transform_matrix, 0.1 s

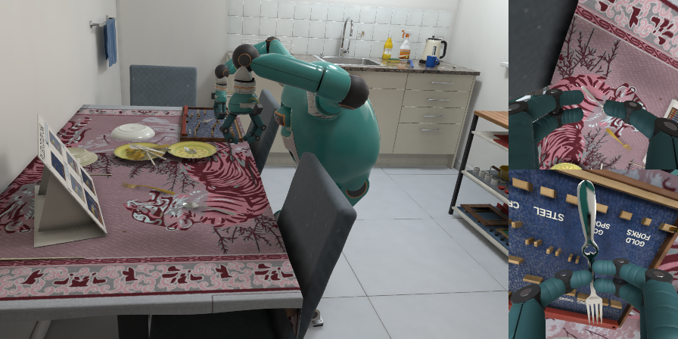R 371 -456 81, 6 0 -100, -27 96 -2, 0, tips 0 -10 129, 12 7 131, -12 7 130. L 401 498 289, 0 0 -100, 94 34 0, 21, tips 0 20 130, 12 -18 130, -12 -18 130. Base. Camera 588 1640 690, -18 -91 -38, -98 17 6
right matrix: -0.962 -0.268 0.056 0.371 -0.268 0.963 -0.005 -0.456 -0.053 -0.020 -0.998 0.081; gripper: 0.000; thumb: 0.000 -0.010 0.129; index: 0.012 0.007 0.131; middle: -0.012 0.007 0.130
left matrix: -0.342 0.940 -0.003 0.401 0.940 0.342 -0.003 0.498 -0.001 -0.004 -1.000 0.289; gripper: 0.021; thumb: 0.000 0.020 0.130; index: 0.012 -0.018 0.130; middle: -0.012 -0.018 0.130
base: 0.000 0.000 0.000

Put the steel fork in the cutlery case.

right matrix: -0.996 -0.070 0.063 0.365 -0.071 0.997 -0.014 -0.502 -0.061 -0.019 -0.998 0.063; thumb: 0.000 -0.007 0.128; index: 0.012 0.006 0.130; middle: -0.012 0.006 0.129
left matrix: -0.342 0.940 -0.004 0.401 0.940 0.342 -0.002 0.498 0.000 -0.005 -1.000 0.289; gripper: 0.022; thumb: 0.000 0.021 0.130
